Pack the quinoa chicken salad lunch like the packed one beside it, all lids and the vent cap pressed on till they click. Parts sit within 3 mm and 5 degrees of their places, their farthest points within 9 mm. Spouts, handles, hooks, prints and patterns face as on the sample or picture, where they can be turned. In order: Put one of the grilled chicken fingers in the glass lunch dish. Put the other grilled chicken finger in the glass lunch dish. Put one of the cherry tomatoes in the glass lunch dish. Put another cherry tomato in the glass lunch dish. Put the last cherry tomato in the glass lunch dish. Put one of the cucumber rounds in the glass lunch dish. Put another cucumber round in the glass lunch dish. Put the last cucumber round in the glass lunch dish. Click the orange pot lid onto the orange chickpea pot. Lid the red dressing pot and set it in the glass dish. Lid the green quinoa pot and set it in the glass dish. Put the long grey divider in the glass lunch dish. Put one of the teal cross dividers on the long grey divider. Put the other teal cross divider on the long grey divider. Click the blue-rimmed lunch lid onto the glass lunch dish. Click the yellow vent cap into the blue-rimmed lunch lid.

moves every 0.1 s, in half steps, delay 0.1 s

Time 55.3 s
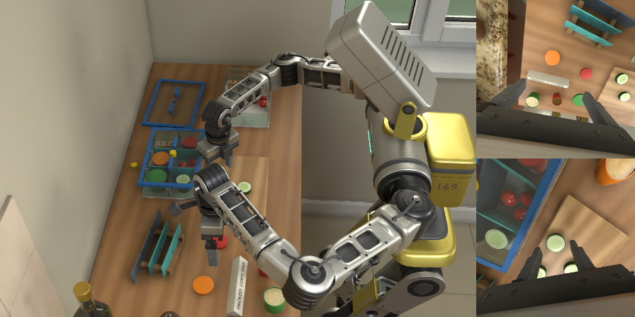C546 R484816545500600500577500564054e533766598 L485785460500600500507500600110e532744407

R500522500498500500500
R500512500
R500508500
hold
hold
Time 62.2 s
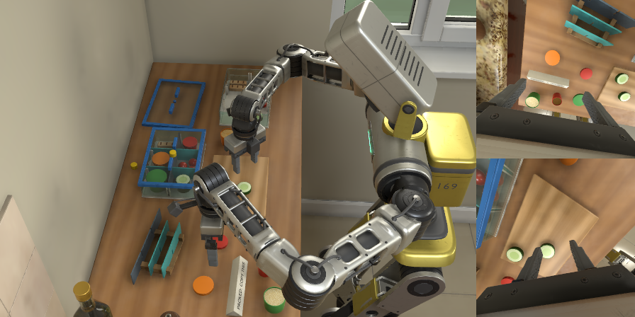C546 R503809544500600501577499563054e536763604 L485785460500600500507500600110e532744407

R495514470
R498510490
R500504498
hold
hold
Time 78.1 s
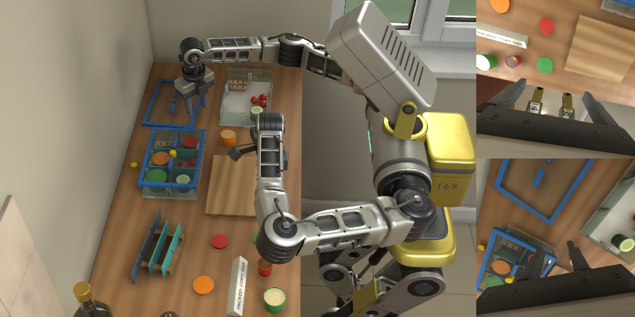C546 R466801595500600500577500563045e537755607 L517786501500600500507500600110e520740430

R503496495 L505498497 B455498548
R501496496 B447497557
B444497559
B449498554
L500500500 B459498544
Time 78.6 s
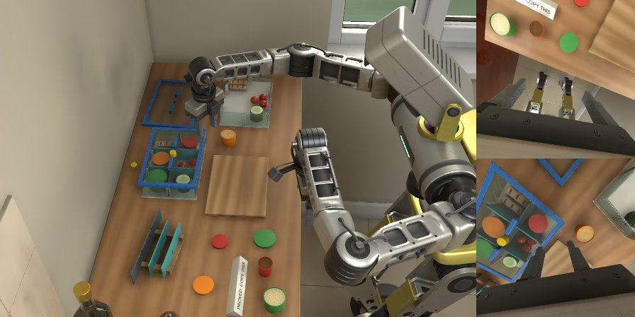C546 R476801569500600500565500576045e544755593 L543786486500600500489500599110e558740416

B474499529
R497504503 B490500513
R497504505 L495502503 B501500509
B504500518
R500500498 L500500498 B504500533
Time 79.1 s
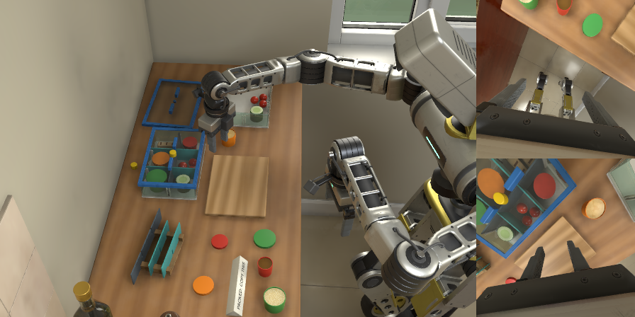C546 R483801556500600500557500582045e548755587 L558786480500600500480500598110e579740412

B504500547
R501498496 B505500558
R500502498 B506500567
R500500498 B507501573
B507501576
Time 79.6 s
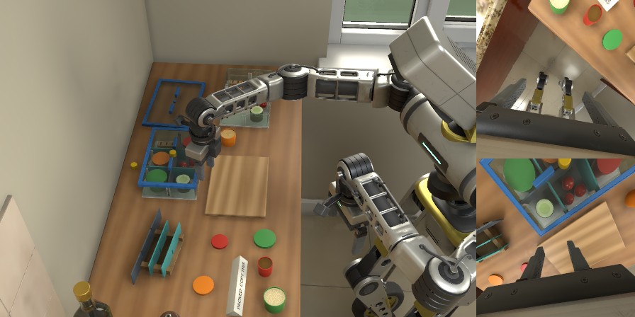C546 R474801526500600500542500591045e533755568 L561786465500600500463500593110e595740401

R500500498 B507501576
B507500575
B507500570
B506500563
B505501554
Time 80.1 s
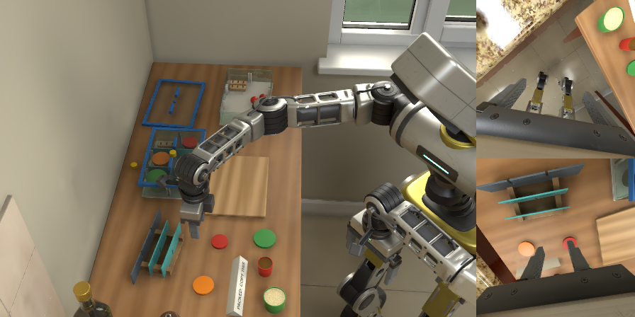C546 R473801478500600500515500599045e517755534 L573786443500600500439500579110e623740392

B504500543
R500500502 B503500530
R499500504 B502500516
R498500507 L499500502
hold
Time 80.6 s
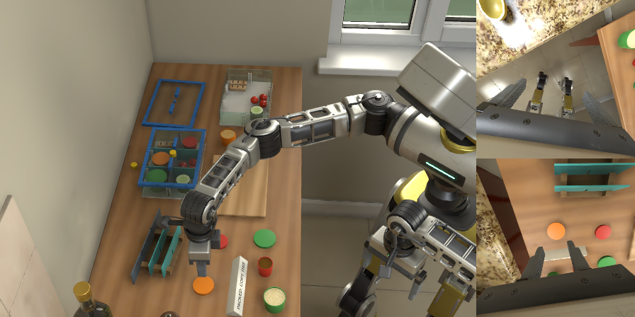C546 R477801454500600500501500600045e513755516 L581786434500600500428500569110e638740390

hold
hold
hold
R498514500500500500521
R498530500
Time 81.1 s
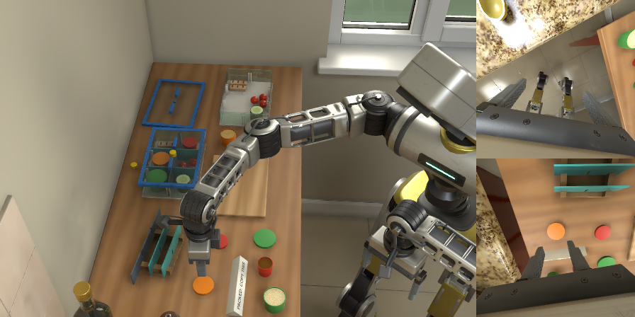C546 R477801455500600500501500600045e513755517 L581786434500600500428500569110e638740390

R496552501
R494566501
R496560501
R498542500
R498520500
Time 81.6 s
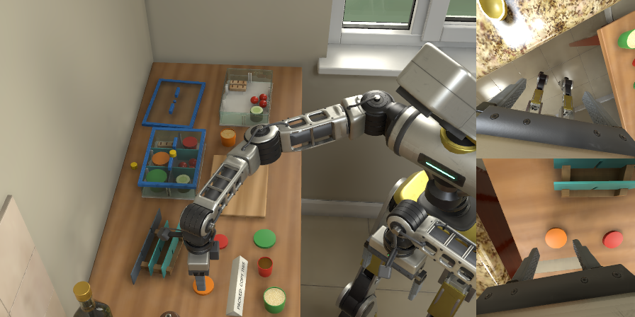C546 R476814455500600500501500600066e514760517 L581786434500600500428500569110e638740390

hold
hold
hold
R500506502
R500516502500500498500
R500530502
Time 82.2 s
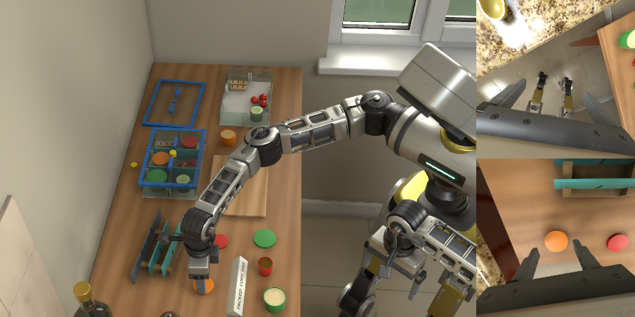C546 R475816455500600500501500600066e514762517 L581786434500600500428500569110e638740390

R500538500
R500532500
R502520500
R502512500
R500506500
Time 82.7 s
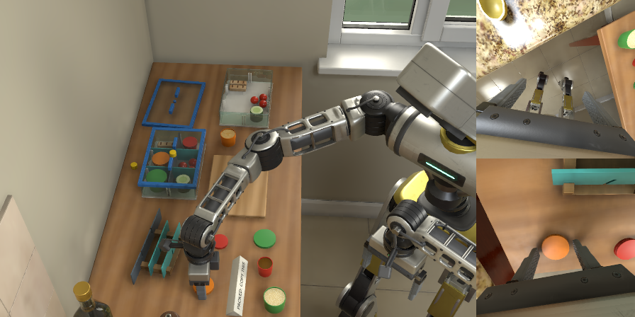C546 R476824456501600500501500600066e514765516 L581786434500600500428500569110e638740390

hold
R500500500
R500500500500500500472
hold
hold
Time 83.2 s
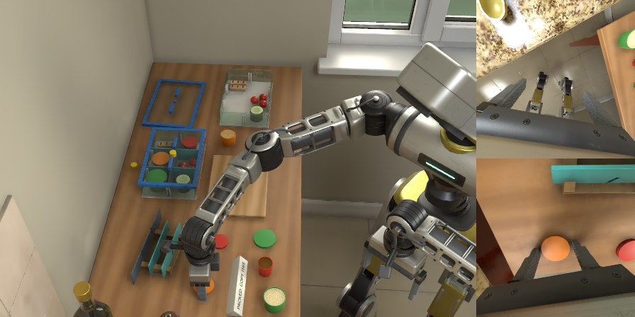C546 R476825456501600500501500600052e515765516 L581786434500600500428500569110e638740390

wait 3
R500490500
R499476502
R498458519
R495448540
R491444566
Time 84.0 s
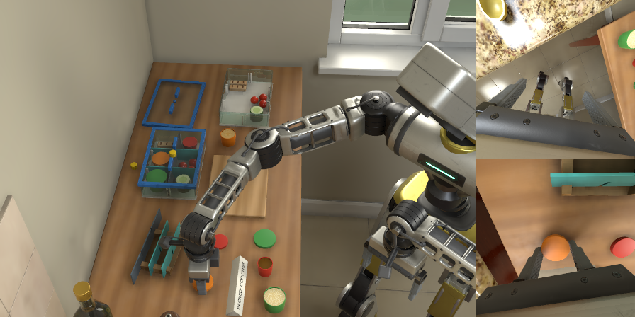C546 R475820457500600500501500600052e514763518 L581786434500600500428500569110e638740390

R491448580500500500500
R489458591
R488466595
R489468597
R489470597
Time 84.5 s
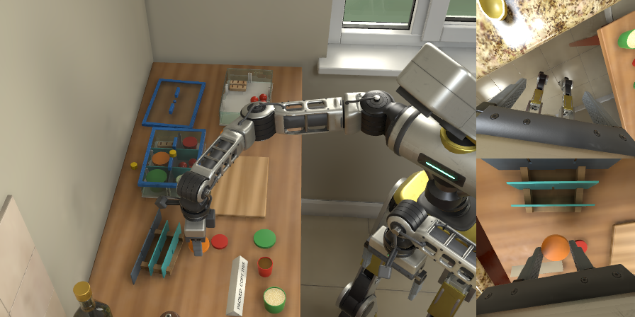C546 R472808478500600500501500600052e511759539 L581786434500600500428500569110e638740390

R489472589
R492476576
R494484553
R496490534
R497496515
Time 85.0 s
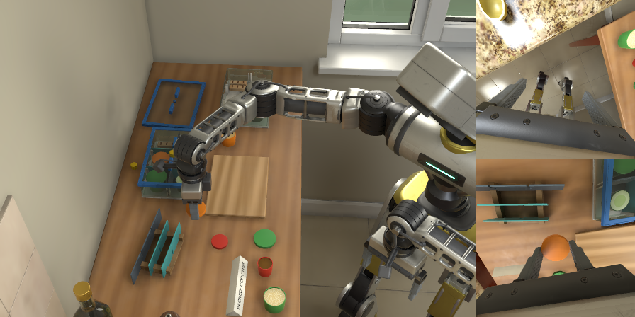C546 R470801500500600500501500600052e514756556 L581786434500600500428500569110e638740390

R499498504
hold
hold
B500500496
B501500484
B503500468
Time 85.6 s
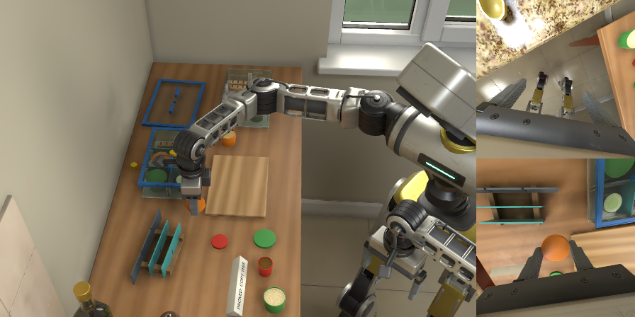C546 R470800502500600500502500600052e514756558 L581786434500600500428500570110e637740390

R499500502 B504500452
R499500504 L499500502 B505500440
L499500502 B506500433
B507499430
R500502500 B506499432
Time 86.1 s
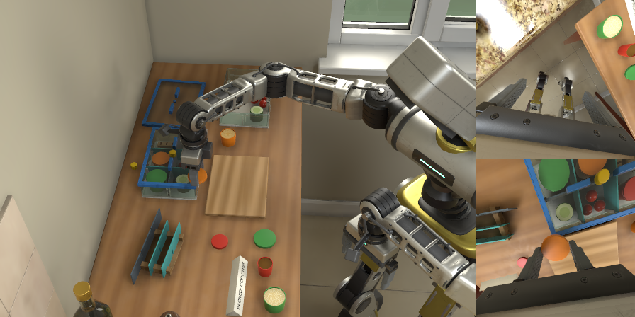C546 R470800531500600500520500598052e524756577 L567786443500600500442500581110e615740390

B505500439
B504500450
R501498498 B503500465
R499500496 L500500498 B502500481
B499500489
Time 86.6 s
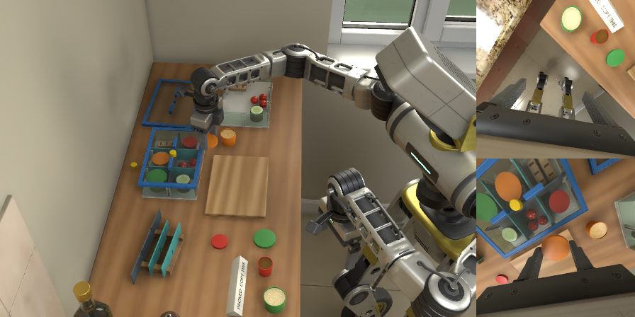C546 R477800562500600500539500592052e539756597 L554786457500600500460500592110e589740394

R499498496 L501500498 B496500480
R500498502 B493500463
B492500453
B492500456
B495500471
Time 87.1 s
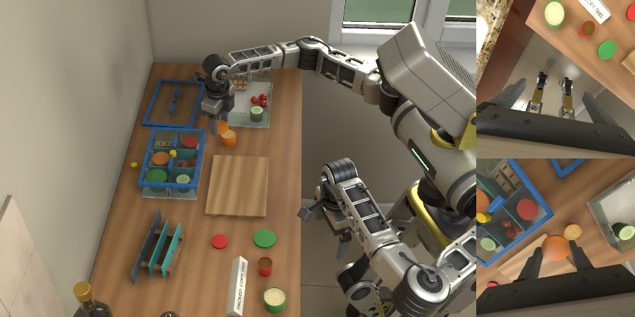C546 R484800575500600500547500588052e551756606 L552786464500600500468500595110e581740400

hold
R497502497
R497502497
hold
hold
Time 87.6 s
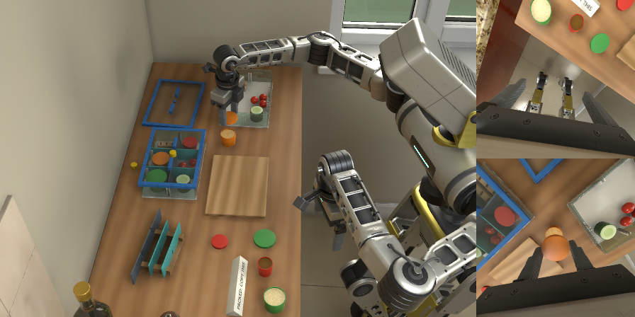C546 R490800585500600500553500585052e557756610 L551786470500600500474500597110e577740403

hold
R498512499500498500500
R496522499
R496528499500498500500
R496526499500498500500
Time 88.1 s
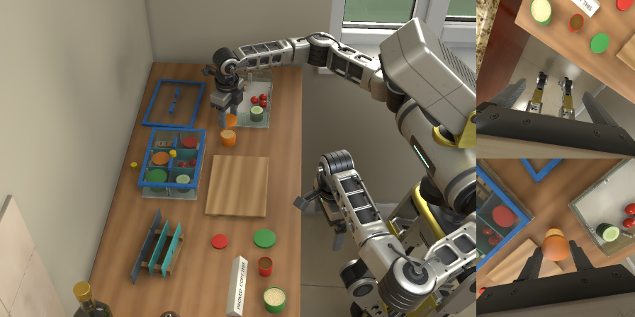C546 R490803585500600500552500585052e557756610 L551786470500600500474500597110e577740403

R498516499500498500500
hold
hold
R500512500
R500524500
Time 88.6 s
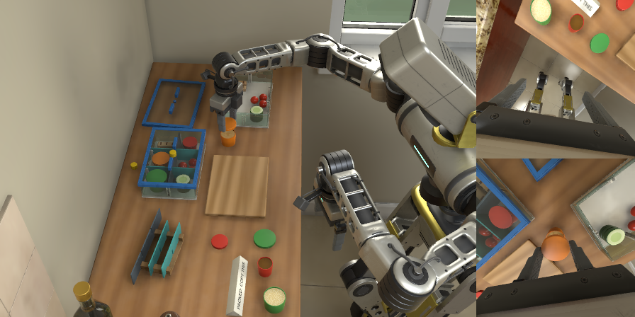C546 R489806585500600500551500586052e557757610 L551786470500600500474500597110e577740403

R500534500
R500534500
R502528500
R500520500
R500518500
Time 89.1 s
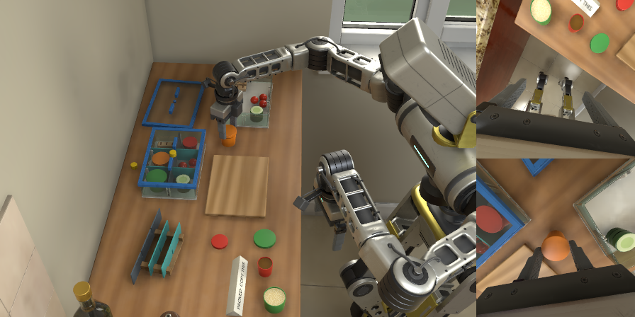C546 R490814585500600500551500586052e557760610 L551786470500600500474500597110e577740403

R500518500500498500500
R500516500
R500516500
R500518500
hold
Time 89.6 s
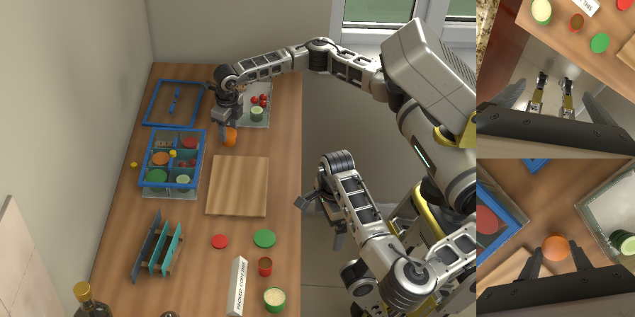C546 R489816585500600500550500586052e557760609 L551786470500600500474500597110e577740403

hold
R500504500
R500488502
R502456510
R504426524
R507420548
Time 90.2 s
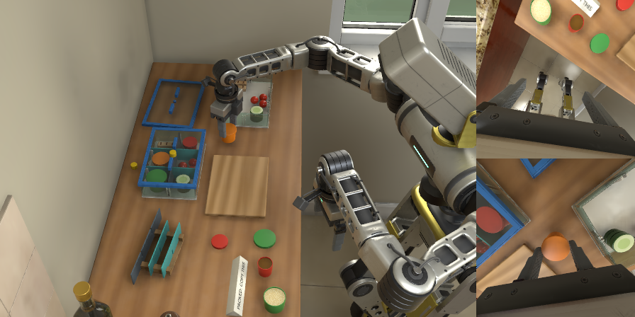C546 R490810586500600500550500587052e558759610 L551786470500600500474500597110e577740403

R507430570
R509458590
R512484602
R512500608
R512504608
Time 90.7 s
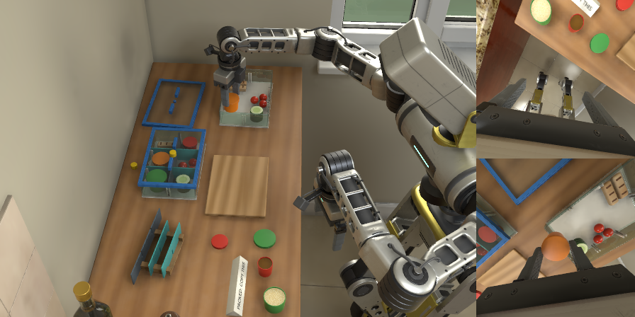C546 R492799605500600500550500587052e562755614 L551786470500600500474500597110e577740403

R512504600
R511502588
R507502562
R505500538
R502500518
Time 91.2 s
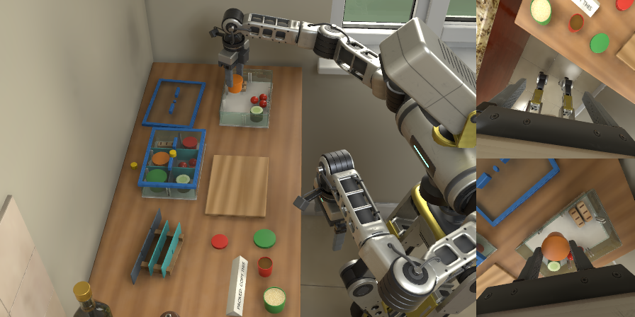C546 R495800630500600499550500587052e565754616 L551786470500600500474500597110e577740403

hold
hold
hold
hold
R500512498500502500500
R500528498
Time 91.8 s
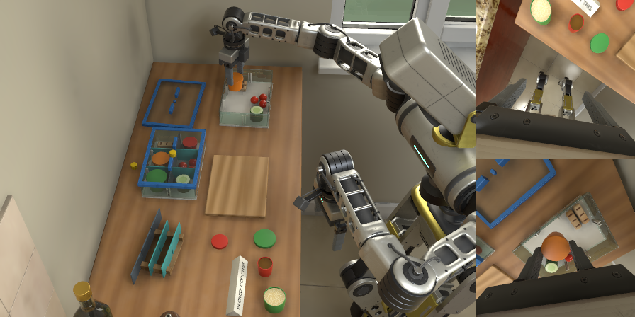C546 R495800632500600500550500586052e565754616 L551786470500600500474500597110e577740403

R500548500
R500560500
R500554500
R500540500
R502524500
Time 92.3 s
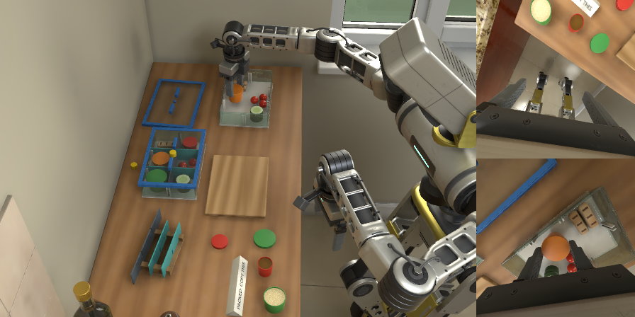C546 R495811631500600500551500586052e565757616 L551786470500600500474500597110e577740403

R500512500
R500504500
R500502500500500500510
R500502500500500500504
hold
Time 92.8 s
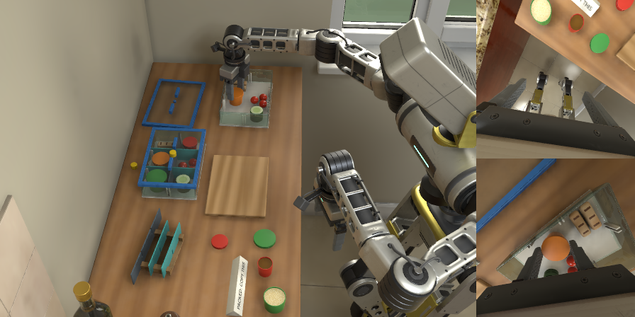C546 R495815631500600500551500586062e565758616 L551786470500600500474500597110e577740403

hold
hold
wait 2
R500486500
R500472498
R500452490
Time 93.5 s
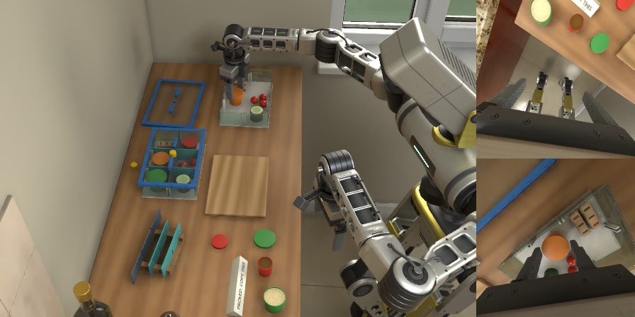C546 R495813631500600500551500586056e565758616 L551786470500600500474500597110e577740403

R498440474
R496456439
R494482409500500500503
R493496393
R492498391e488496493
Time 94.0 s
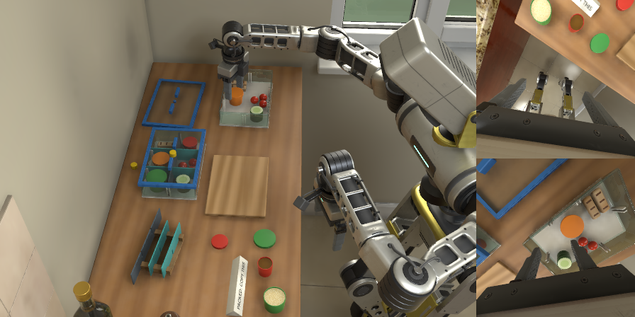C546 R494803617500600500551500586059e566756617 L551786470500600500474500597110e577740403

R492500391
R490500391
R492504391
R492506391
R492510391
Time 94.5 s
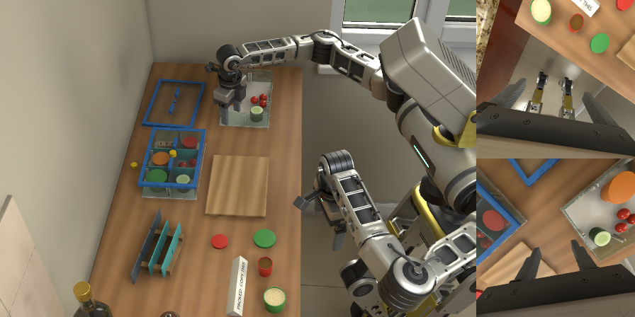C546 R492804588500600500551500586059e560756613 L551786470500600500474500597110e577740403

R490514391
R491514393
R493514393
R493514393
R493514393
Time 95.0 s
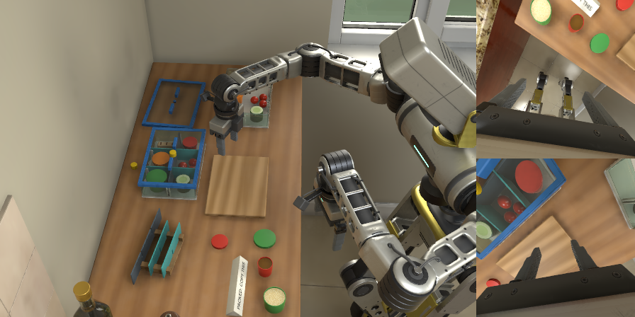C546 R490807559500600500551500586059e550759602 L551786470500600500474500597110e577740403

R491514393
R493514393
R493514393
R491514393
R490514391
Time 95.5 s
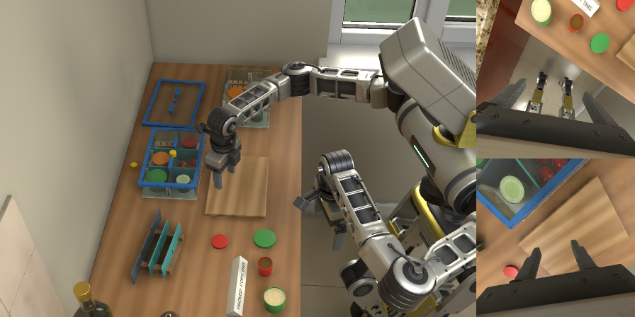C546 R488811530500600500551500586059e539762583 L551786470500600500474500597110e577740403

R493514393
R493512393500498502500
R491512395
R493512401
R493512413
